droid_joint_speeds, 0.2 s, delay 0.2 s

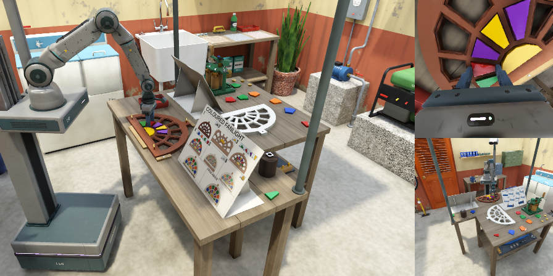R joints -19 51 0 109 0 20 27, 511 152 35, 0 0 -100, -15 -99 0, 53. Torso joints 615. Base. Camera 819 -1337 870, 0 85 -53, 100 1 3

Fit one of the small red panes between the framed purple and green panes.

[0.00, -0.05, 0.00, 0.02, 0.00, 0.03, 0.00, 0.62, 0.000, 0.000, 0.000, 0.00]
